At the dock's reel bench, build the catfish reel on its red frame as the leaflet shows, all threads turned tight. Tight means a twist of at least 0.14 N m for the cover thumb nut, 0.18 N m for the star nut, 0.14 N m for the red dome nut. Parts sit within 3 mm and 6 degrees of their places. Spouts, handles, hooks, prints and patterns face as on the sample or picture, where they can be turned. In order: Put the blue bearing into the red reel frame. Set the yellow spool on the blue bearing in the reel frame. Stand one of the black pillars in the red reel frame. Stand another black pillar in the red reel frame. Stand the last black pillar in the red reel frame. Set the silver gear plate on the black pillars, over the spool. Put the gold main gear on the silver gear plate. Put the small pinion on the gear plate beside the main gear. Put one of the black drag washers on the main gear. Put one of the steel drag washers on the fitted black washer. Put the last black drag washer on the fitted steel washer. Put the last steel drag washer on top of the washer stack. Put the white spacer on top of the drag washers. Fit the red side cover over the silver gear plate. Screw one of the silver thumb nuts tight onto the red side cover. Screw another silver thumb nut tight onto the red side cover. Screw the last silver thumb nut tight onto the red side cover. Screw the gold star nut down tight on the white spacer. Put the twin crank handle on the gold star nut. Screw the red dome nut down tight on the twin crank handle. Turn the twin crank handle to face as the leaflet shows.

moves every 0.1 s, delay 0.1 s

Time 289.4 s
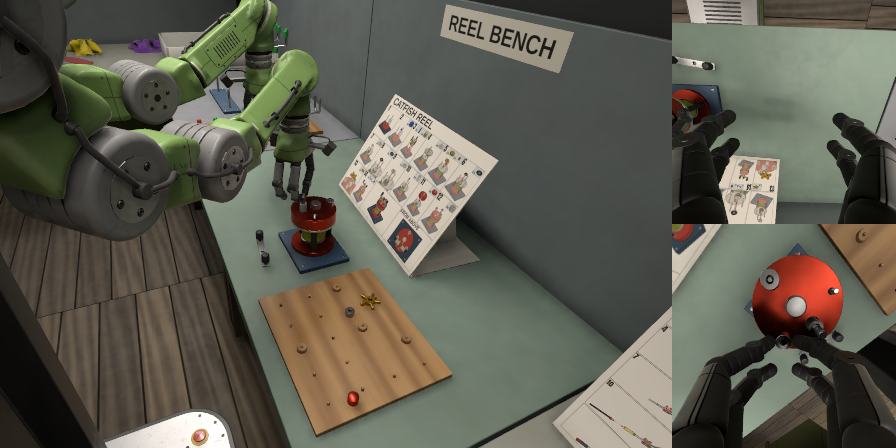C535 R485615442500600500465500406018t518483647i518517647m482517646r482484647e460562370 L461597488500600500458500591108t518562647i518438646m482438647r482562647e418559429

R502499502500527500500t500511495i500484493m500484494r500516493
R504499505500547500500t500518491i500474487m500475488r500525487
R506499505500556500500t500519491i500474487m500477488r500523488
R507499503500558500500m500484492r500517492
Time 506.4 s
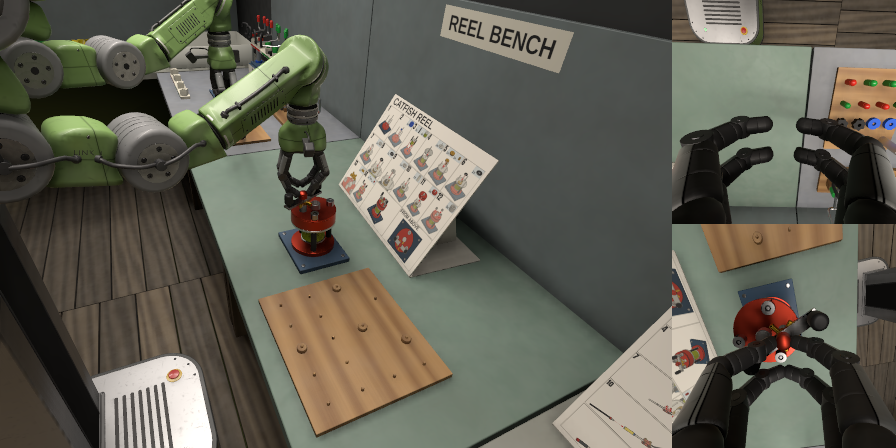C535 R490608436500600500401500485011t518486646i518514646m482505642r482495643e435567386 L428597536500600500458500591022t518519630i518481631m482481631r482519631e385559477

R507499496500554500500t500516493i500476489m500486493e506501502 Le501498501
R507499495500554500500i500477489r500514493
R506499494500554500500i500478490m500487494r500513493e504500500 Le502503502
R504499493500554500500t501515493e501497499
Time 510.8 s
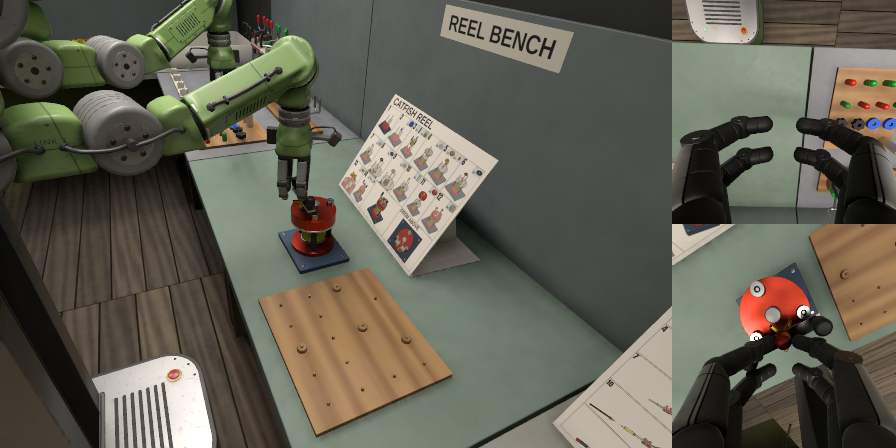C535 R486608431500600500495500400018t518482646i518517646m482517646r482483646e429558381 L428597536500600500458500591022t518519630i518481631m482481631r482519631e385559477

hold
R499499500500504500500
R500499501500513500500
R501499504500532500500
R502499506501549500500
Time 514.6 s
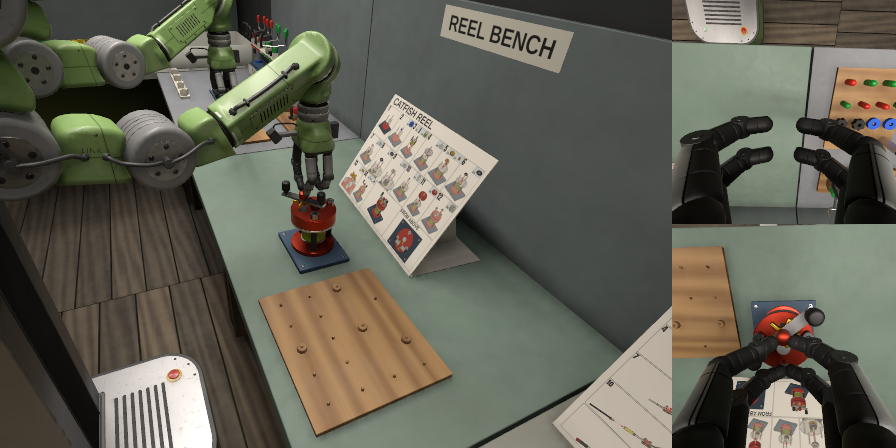C535 R494604433500600500455500590008t518487646i518512645m482508644r482495643e438566386 L428597536500600500458500591022t518519630i518481631m482481631r482519631e385559477

R499489499500497500500m500506501r500491502
R499496500500494500500i500503500m500506502r500491503
R498500500500478500500m500505502r500493502
R497500500500460500500i500501500
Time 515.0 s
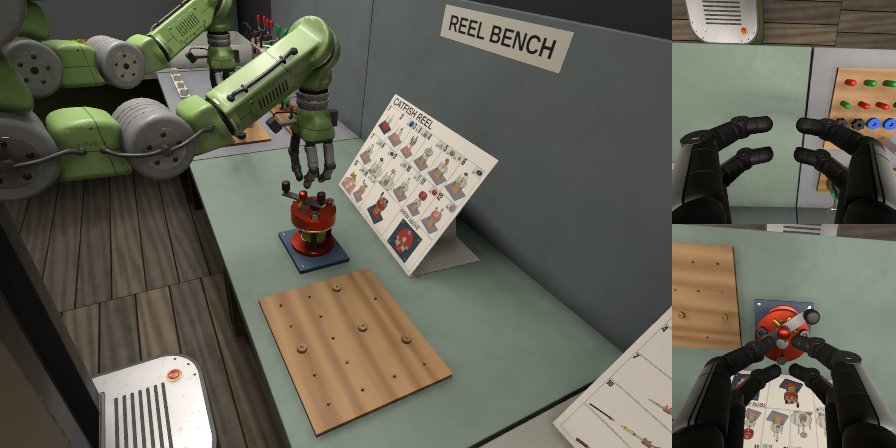C535 R494600434500600500448500586017t518483647i518516646m482514645r482487645e438562387 L428597536500600500458500591022t518519630i518481631m482481631r482519631e385559477

R495499499500451500500r500497501
R494499498500450500500
R494499497500450500500m500501500
R494500495500450500500
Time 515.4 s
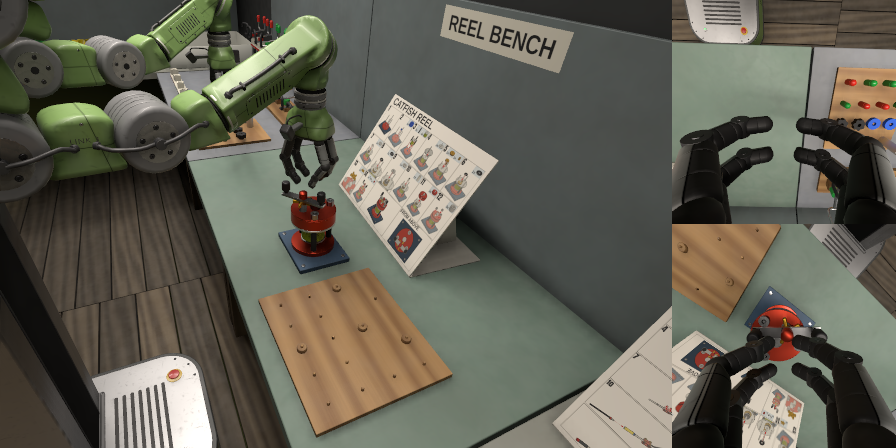C535 R493600434500600500407500536018t518483647i518517646m482516647r482483646e436559386 L428597536500600500458500591022t518519630i518481631m482481631r482519631e385559477

R494500493500450500500
R495500493500453500500e495499495
R496499495500470500500e498502498
Re500502500
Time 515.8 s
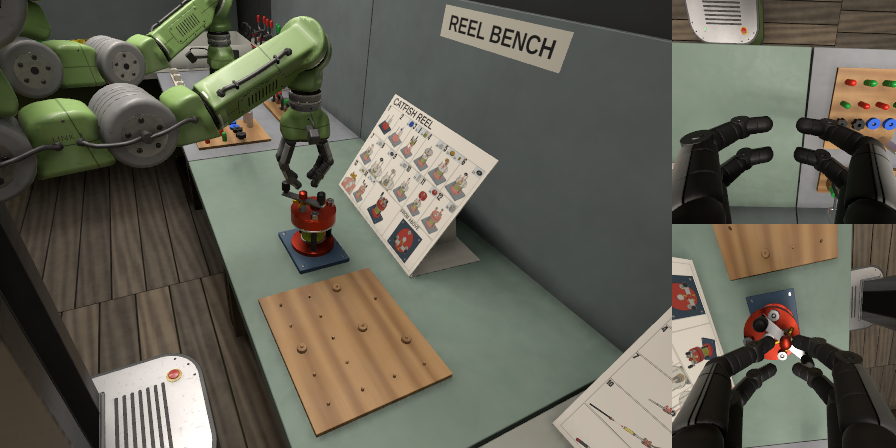C535 R490600432500600500407500464018t518483647i518517646m482517647r482483647e433557383 L428597536500600500458500591022t518519630i518481631m482481631r482519631e385560477

hold
hold
R500504499500496500500t501495500i500506500m500505500r500495500
R500509498500492500500t501489500i500511500m500511500r500489500
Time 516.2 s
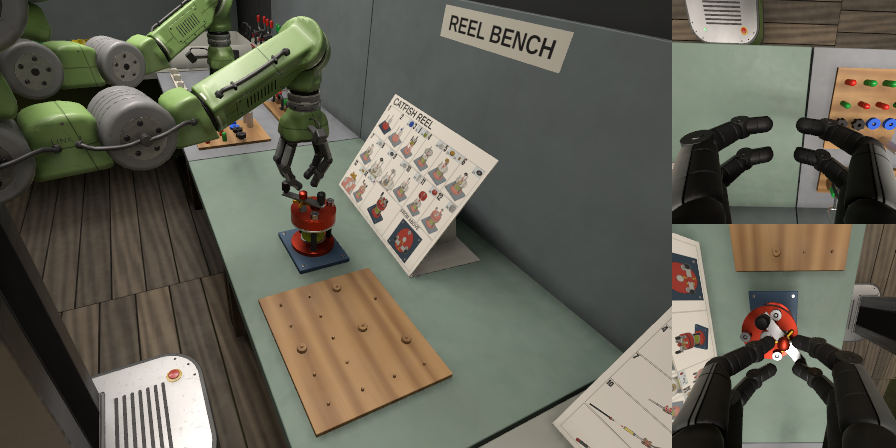C535 R490600431500600500410500456018t518483647i518517646m482517647r482483647e433557383 L428597536500600500458500591022t518519630i518481631m482481631r482519631e385560477

R499510498t500485500i500515500m500515500r500485500
R499510499
R499511499
R499510499
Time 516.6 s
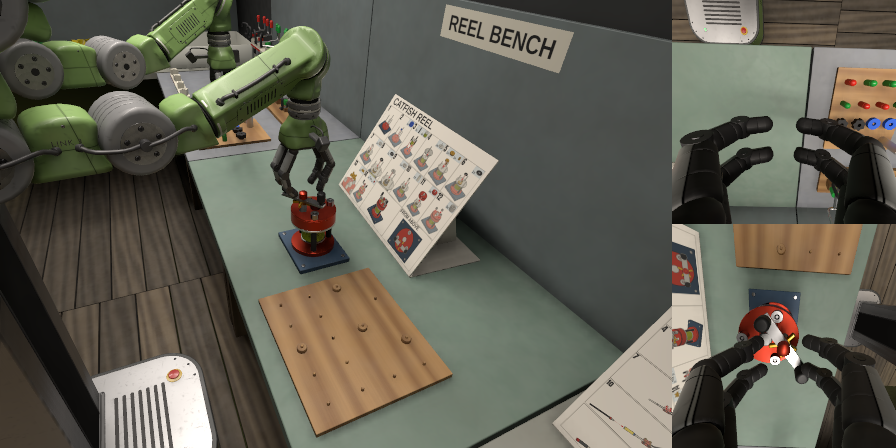C535 R490604431500600500414500450045t518469647i518530646m482530647r482470647e433559383 L428597536500600500458500591022t518519630i518481631m482481631r482519631e385560477

R499506499501506500500
R500502499501512500500
R500499499500515500500
R499499499500516500500
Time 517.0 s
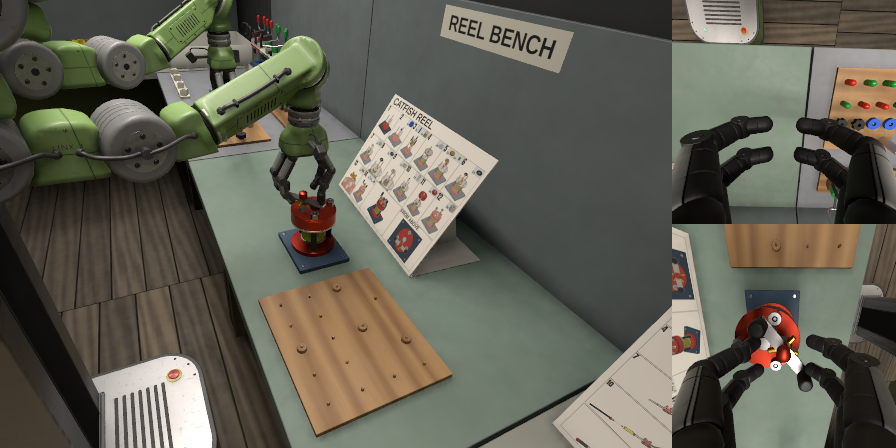C535 R490607431500600500410500457049t518467647i518533646m482533647r482467647e433562382 L428597536500600500458500591022t518519630i518481631m482481631r482519631e385560477

R499499499500517500500
R499499500500517500500
R499499500500517500500t501501500m500498500
R499499500500517500500
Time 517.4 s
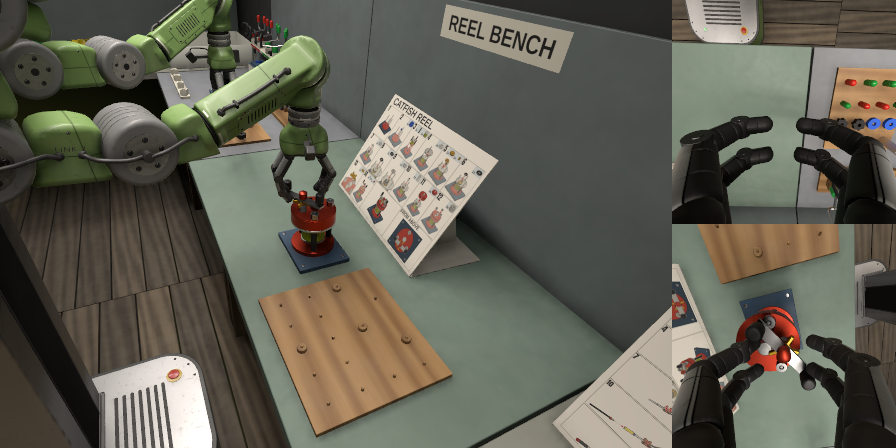C535 R490607431500600500402500480050t518466647i518533646m482535647r482467647e433563383 L428597536500600500458500591022t518519630i518481631m482481631r482519631e385560477

R499499500500517500500m500497500
R499500500500518500500t501502499
R500500500500519500500m500495499
R500499500500518500500
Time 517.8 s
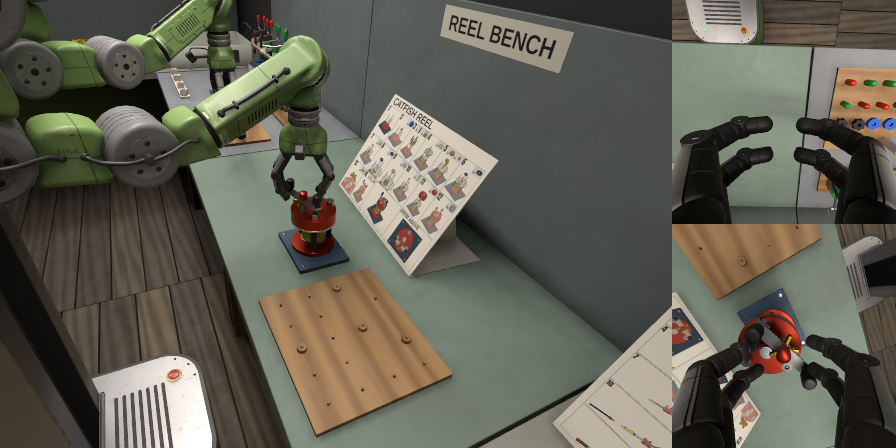C535 R490607431500600500400500503051t518465647i518533646m482536647r482467647e433564383 L428597535500600500458500591022t518519630i518481631m482481631r482519631e385560477

R500499500500512500500t502503499m500494499
Rt502502499i500499500m500496499r500501500
Rt501505499i500493499m500492499r500507499
Rt501509499i500488498m500487498r500512498
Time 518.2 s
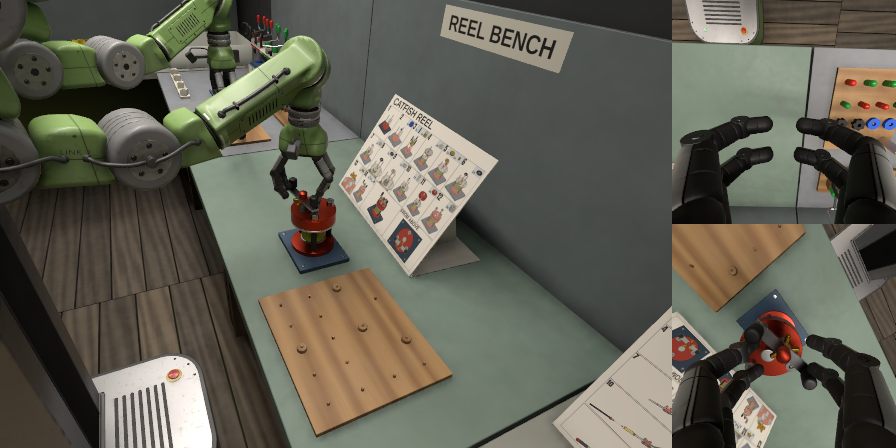C535 R490607431500600500401500517051t518465646i518533646m482536647r482467647e433565383 L428597536500600500458500591022t518519630i518481631m482481631r482519631e385560477

R500499500500504499500t501511498i500486497m500484497r500514497
R499499500500508499500i500493498m500486497r500507498
R499499500500512500500t501507499i500501500m500488498r500499500
R500499500500514500500t501505499i500506501m500491499r500494501
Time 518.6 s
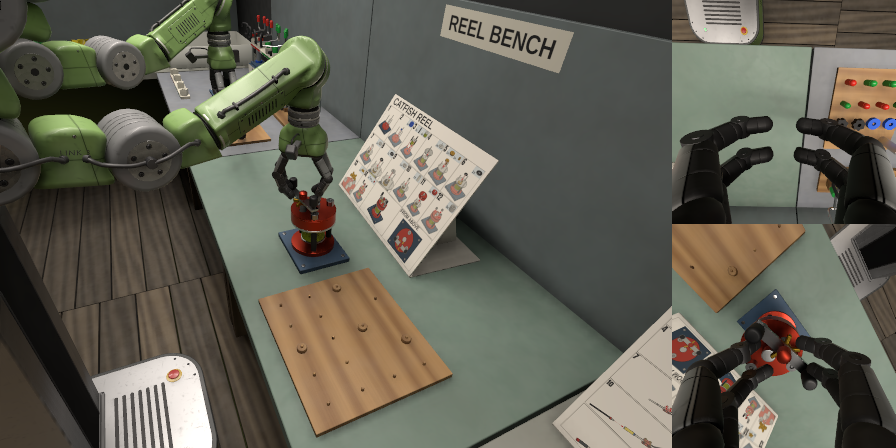C535 R490607431500600500402500520037t517467646i518520644m482535646r482480644e433565383 L428597535500600500458500591022t518519630i518481631m482481631r482519631e385560477

R500499500500513500500t501504500i500507502m500493500r500493502
R500499500500510500500t501503500i500506502m500493500r500494502
Ri500505501m500494499r500495501
Rt502503499m500494499r500496500
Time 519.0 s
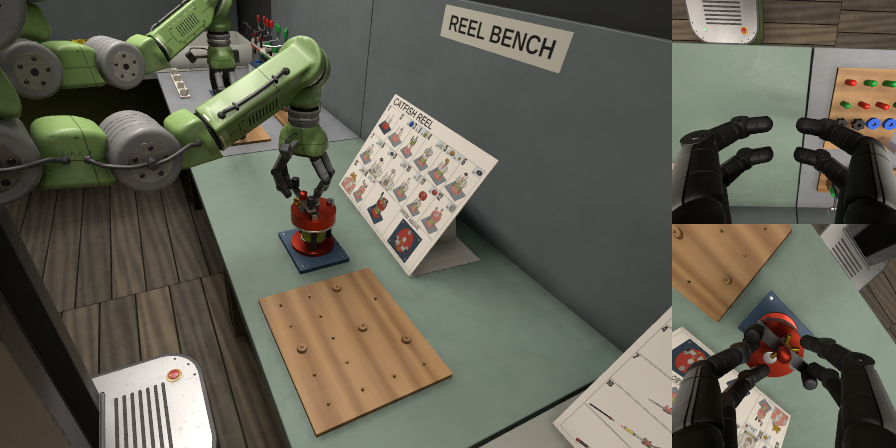C535 R490607431500600500405500532044t517466647i518527646m482536647r482473646e434566383 L428597535500600500458500591022t518519630i518481631m482481631r482519631e385560477

Ri500503500r500497500
R500499500501502500500t501503499m500494499
R500495500501493500500t501502500i500502501m500495500r500498501
R499491500500485499500t501500500i500504500m500497500r500497500
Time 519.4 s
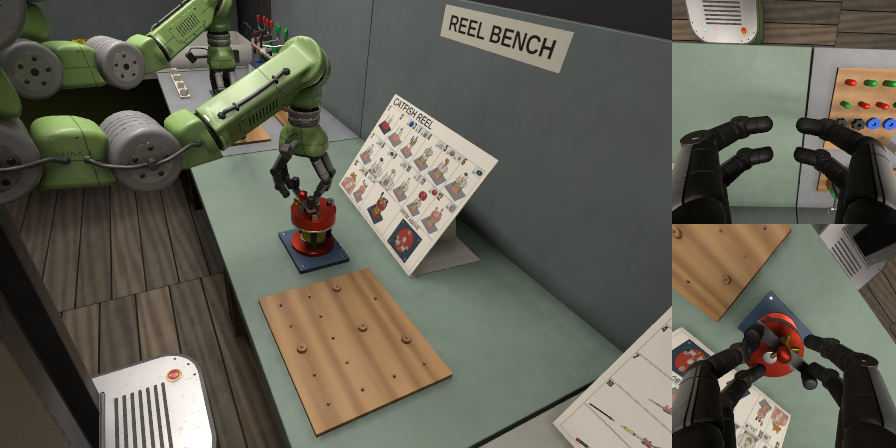C535 R490607431500600500405500530048t517466646i518530646m482536647r482470646e434566383 L428597536500600500458500591022t518519630i518481631m482481631r482519631e385560477

R499488500500488499500t501499500i500504500m500499500r500496500
R499489499500494500500
R499489499
R499489499500498500500
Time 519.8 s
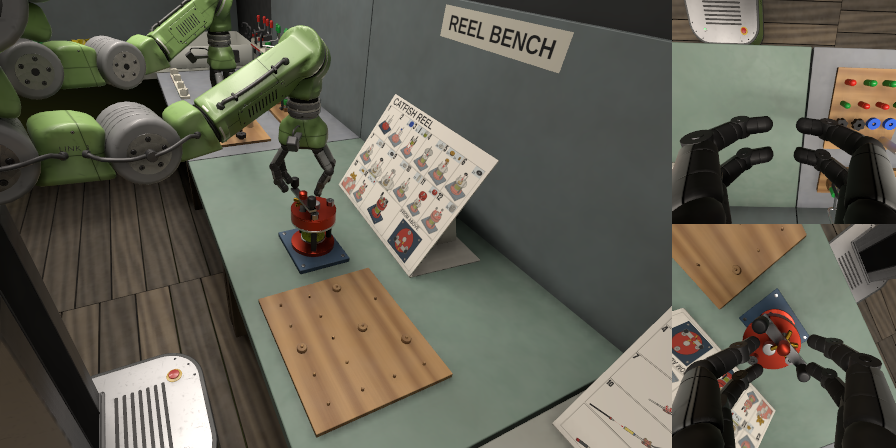C535 R490603431500600500401500515052t518466647i518534646m482534647r482466646e434563383 L428597536500600500458500591022t518519630i518481631m482481631r482519631e385560477

R500490499500498500500
R500491499500498500500
R500494498
R499497498
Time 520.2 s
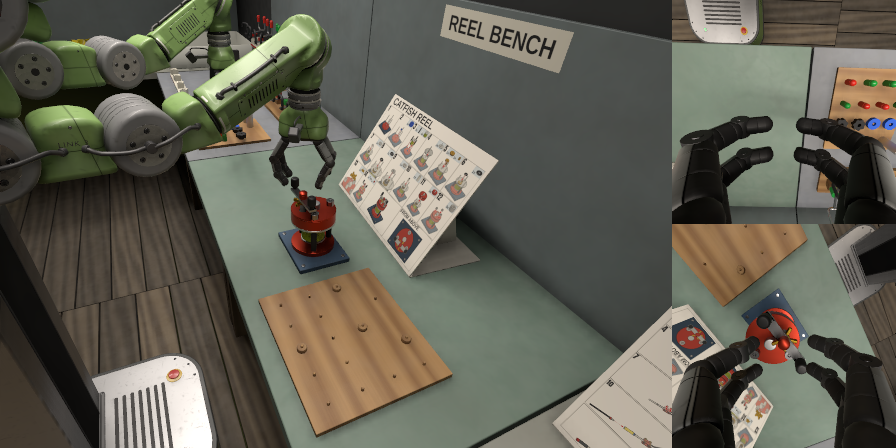C535 R490599431500600500401500512053t518466647i518534646m482535647r482465646e434560384 L428597536500600500458500591022t518519630i518481631m482481631r482519631e385560477

hold
hold
R501499492500503500500t500497500i500503500m500503500r500497500
R503499482500508500500t500491500i500509500m500508500r500492500
R506498470500514500500m500508500r500492500
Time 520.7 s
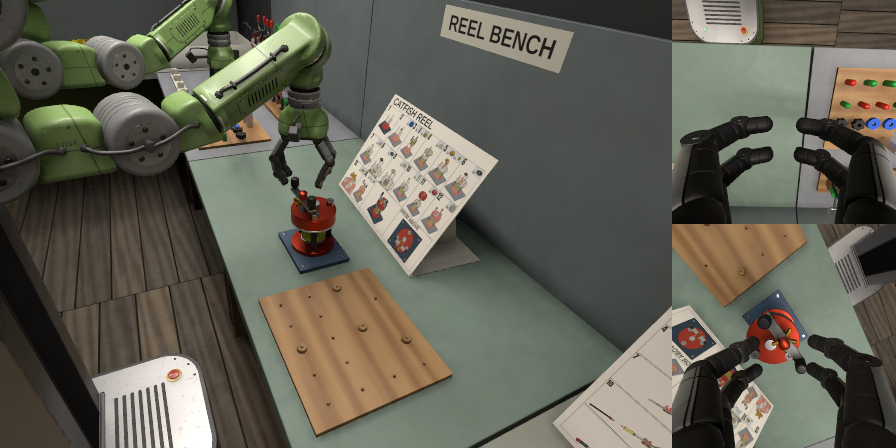C535 R491599430500600500401500514053t518465647i518535646m482535647r482465646e434559383 L428597536500600500458500591022t518519630i518481631m482481631r482519631e385560477

R508497461500518500500
R510497453500522500500i500502500
R511496448500524500500
R511496447500524500500
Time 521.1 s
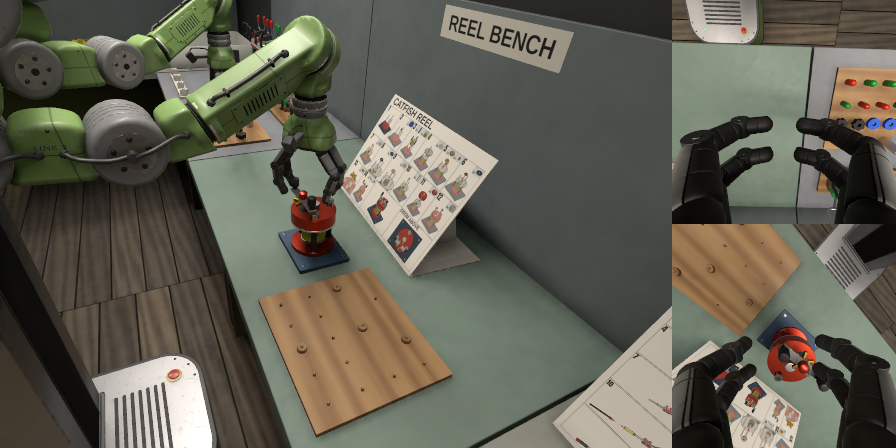C535 R494598415500600500408500539070t518457647i518543646m482542647r482458646e432560376 L428597536500600500458500591022t518519630i518481631m482481631r482519631e385560477

R511497448499525500500
R511497448499525500500
R511498448499524500500
R511499450500524500500
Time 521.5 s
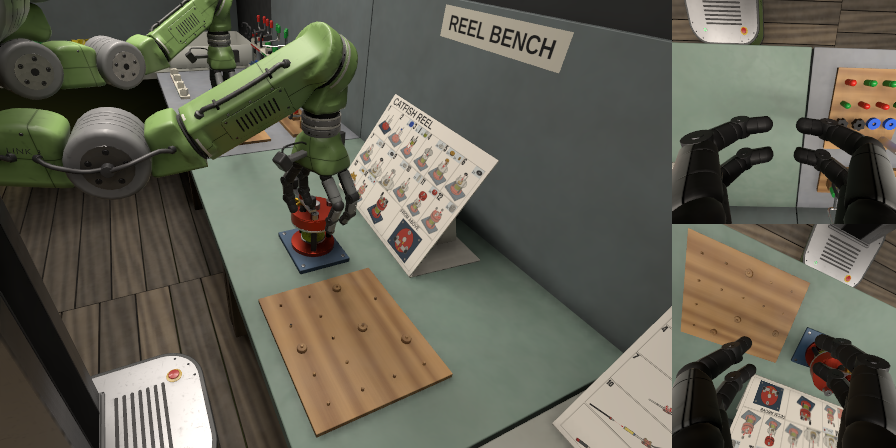C535 R500596392500600500428500570070t518457647i518543646m482543647r482457646e431561369 L428597536500600500458500591022t518519630i518481631m482481631r482519631e385560477

R510502454500522500500
R507507464499517500500
R504510476499511500500
R502506489499505500500
